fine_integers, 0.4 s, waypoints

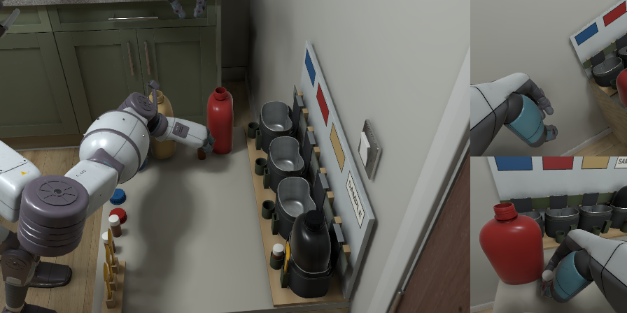R 687 37 62, 18 49 -85, 94 -34 0, 10, tips 21 36 153, 23 79 155, 9 54 93. L 629 387 284, 15 2 -99, -98 -11 -15, 23, tips 21 -36 153, 29 -80 155, 5 -80 155. Base. Camera 816 -1060 1102, -2 71 -70, 100 4 1
68722,3682,6185,-22572,-15775,-6431,996,2146,3635,15347,2319,7931,15511,855,5410,9260,62935,38688,28416,-22486,20182,-1465,2336,2141,-3615,15303,2927,-7981,15475,543,-8001,15466,0,0,0

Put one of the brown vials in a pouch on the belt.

68722,3685,6177,-22573,-15775,-6428,0,2242,4731,15032,2520,6804,15200,859,5420,8703,62932,38694,28414,-22486,20181,-1464,2331,2142,-3595,15303,2924,-8052,15481,545,-8006,15463,-1,0,0
